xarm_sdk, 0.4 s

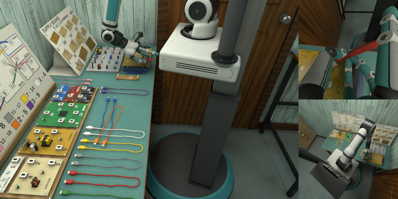R 338 -147 860, -69 -37 -62, 26 68 -69, 9, tips 0 -13 146, 100 -32 140, 5 11 145, -7 10 146, -62 -22 146. Base. Camera -31 914 1461, 24 -74 -62, -95 -32 1
arm.set_servo_cartesian([338.3, -146.7, 859.7, -132.3, -21.7, 136.8])
arm.set_gripper_position(47)
arm.move_thumb(0.0, -12.6, 145.7)
arm.move_index(100.1, -32.3, 139.9)
arm.move_middle(5.5, 11.2, 145.0)
arm.move_ring(-6.5, 10.3, 145.5)
arm.move_little(-62.3, -21.8, 146.0)
base.move(0.0, 0.0, 0.0)

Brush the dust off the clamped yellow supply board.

arm.set_servo_cartesian([334.9, -139.0, 858.0, -132.6, -22.9, 136.9])
arm.set_gripper_position(84)
arm.move_thumb(0.0, 17.9, 121.2)
arm.move_index(99.5, -32.7, 139.6)
arm.move_middle(-5.8, -12.7, 126.9)
arm.move_ring(8.2, -12.6, 126.1)
arm.move_little(-62.3, -19.4, 147.0)
